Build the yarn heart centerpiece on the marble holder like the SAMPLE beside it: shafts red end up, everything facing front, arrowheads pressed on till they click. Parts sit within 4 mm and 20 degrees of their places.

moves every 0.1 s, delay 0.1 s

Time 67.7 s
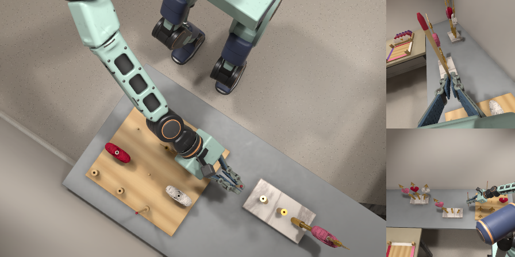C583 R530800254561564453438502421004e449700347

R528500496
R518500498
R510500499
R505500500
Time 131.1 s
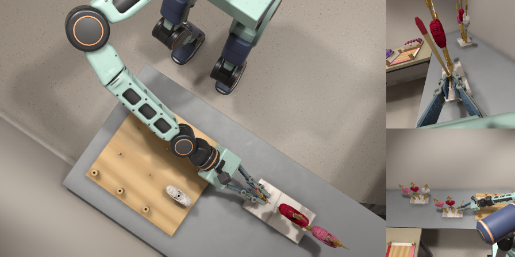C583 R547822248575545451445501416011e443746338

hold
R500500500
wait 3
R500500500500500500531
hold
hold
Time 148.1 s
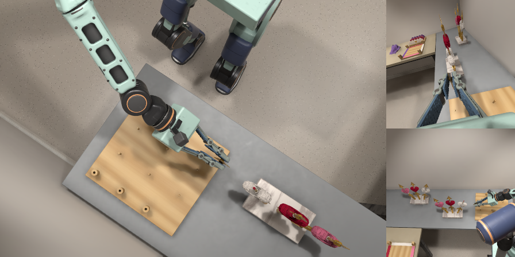C583 R518795269572552453444501417011e436707367

R502482492497500496500e497505503
R501490495498500497500e498504502
R500496498e498503502
Re499502501
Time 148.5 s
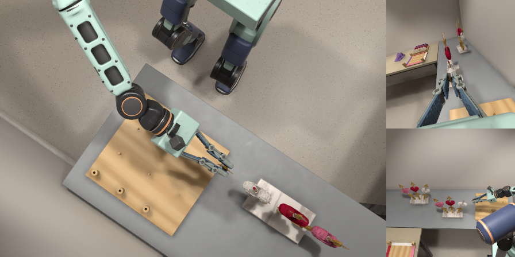C583 R519786265575545451445501417011e435709369

hold
hold
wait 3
R509496494
R518492488
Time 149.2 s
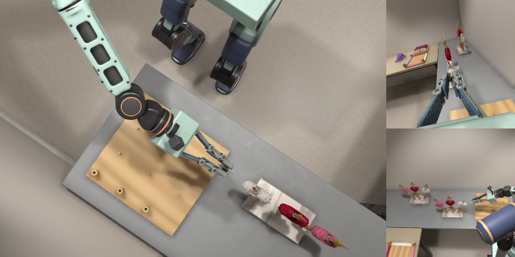C583 R519786265575544451445501417011e434709369

R526489483
R529488481
R527490483
R521493487
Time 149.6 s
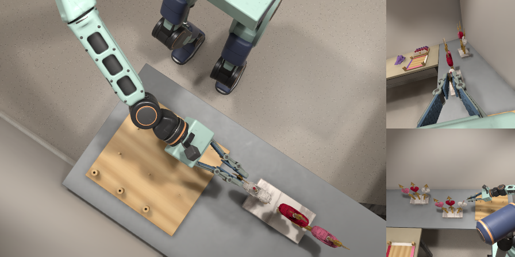C583 R529782259575545451445502417011e439707360

R512498492
R505504496
R502506498
R501505499
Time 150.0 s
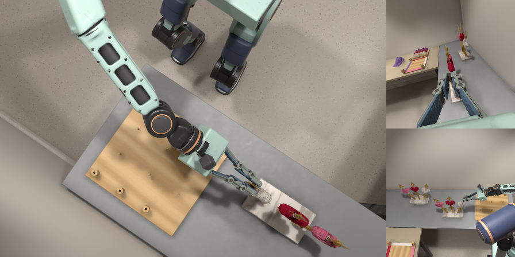C583 R535781255575545451445502417011e441707355

R501505499
R501505499
R501504499
R501503500
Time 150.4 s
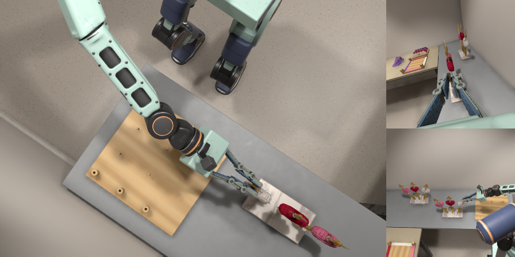C583 R536783254575545451445501417011e441709354

hold
hold
hold
R500502499
R501504499
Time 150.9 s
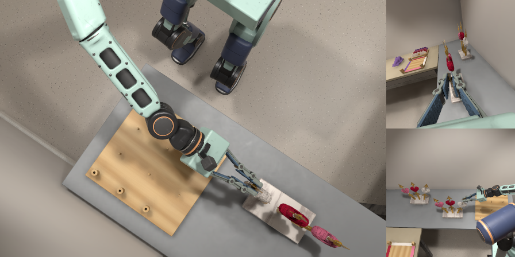C583 R536784254575545451445501417011e440710353

R502506499
R502507499
R502507498
R502508498
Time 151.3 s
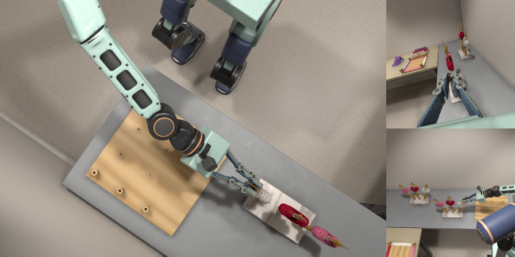C583 R536785254575544451445501417011e440711353

R503510498
R504509498500499500500
R503510499
R504512497
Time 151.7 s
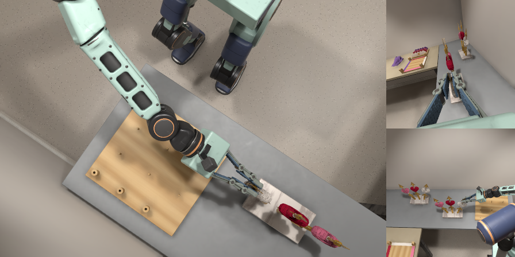C583 R537787254576543451445501416011e440713352

R501502498
R501501499
R502501499
hold
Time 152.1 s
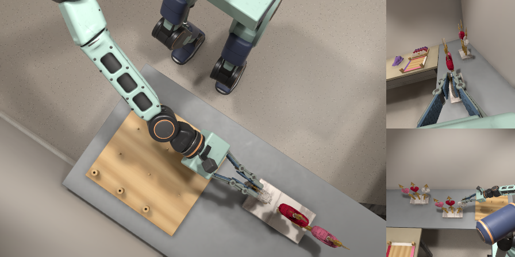C583 R537787254576544451445501416011e440713352

hold
R501501499500500500500
R500500500
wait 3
R501500500500500500525
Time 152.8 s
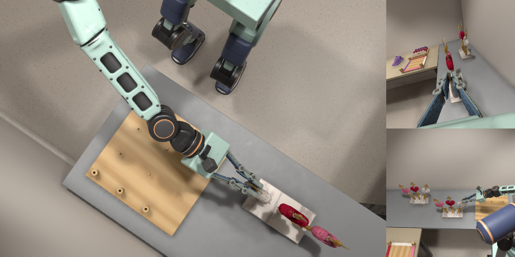C583 R537787254575544451445501416011e440713352

hold
R500500500
hold
hold
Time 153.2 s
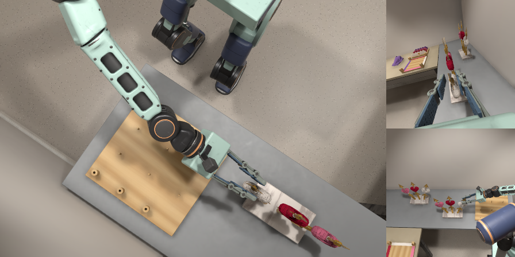C583 R537787254575544451445501416036e440713352

hold
R492497505500500500540
R483492512500500500540
R474485521500500500540
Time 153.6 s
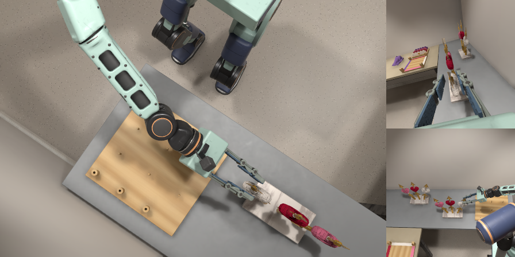C583 R535786255575544451445501416038e440712353

R468482528501500500537
R468481537
R472483543
R477486545
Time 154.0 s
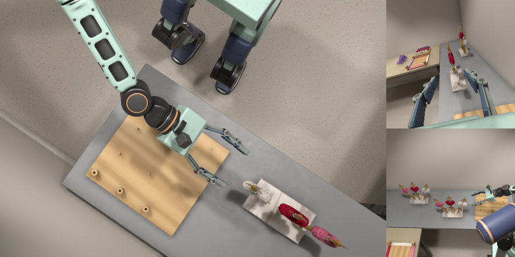C583 R521778268575544451445501417080e437703370

R481489542e501487547
R486492533e503490538
R489493526e504492528
R493496517e503494519
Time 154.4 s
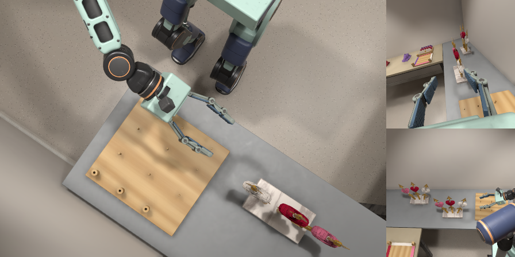C583 R513773285575544451445501417080e438696390

R495498511e503496511
R498499504e502498504
Re500499501
R500500500
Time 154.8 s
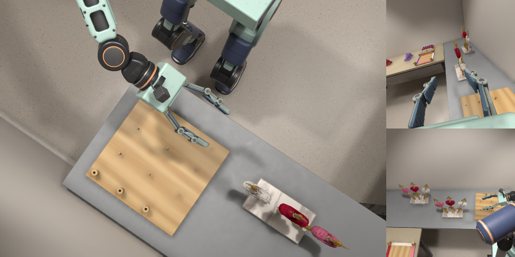C583 R512772289575544451445501416080e439694396

hold
hold
hold
hold
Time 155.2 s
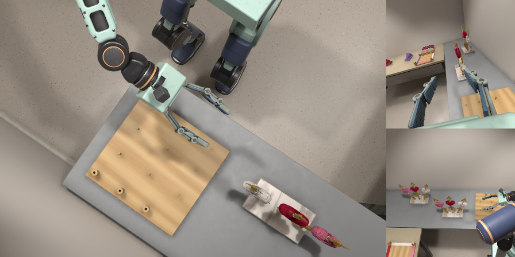C583 R512772289575544451445501416080e439694396

hold
hold
hold
hold
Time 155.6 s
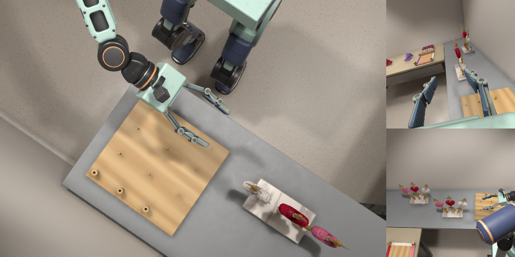C583 R512772289576544451445501416080e439694396

done
